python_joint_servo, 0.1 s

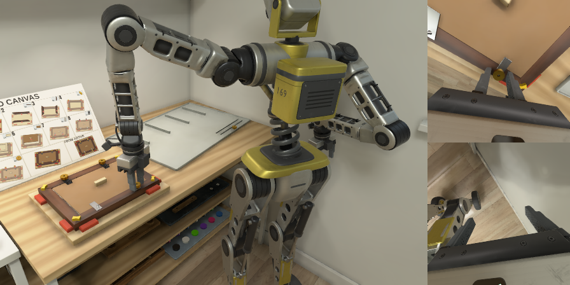R joints -52 12 5 135 0 -85 0, 112 -308 -16, -1 -20 -98, 11 -97 20, 110. L joints 18 117 -92 122 72 -16 -115, 91 492 63, 0 0 -100, 73 -68 0, 34. Torso joints 485. Base. Camera -733 581 637, 81 -35 -46, -38 -92 4
right.servo_j([-0.909, 0.204, 0.093, 2.355, -0.001, -1.481, -0.006])
right.gripper.move(0.110)
left.servo_j([0.307, 2.043, -1.612, 2.128, 1.256, -0.287, -2.011])
left.gripper.move(0.034)
torso.move(0.485)
base.move(0.000, 0.000, 0.000)

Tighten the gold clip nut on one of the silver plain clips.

left.servo_j([0.306, 2.044, -1.610, 2.130, 1.256, -0.287, -2.013])
left.gripper.move(0.033)
